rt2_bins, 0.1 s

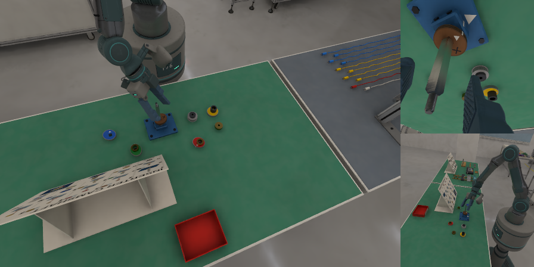R 418 -190 129, 34 34 -88, -53 84 11, 62. Base. Camera 828 -401 746, -33 34 -88, 62 78 7

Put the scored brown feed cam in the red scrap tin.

0 128 128 115 128 128 128 78 128 128 128
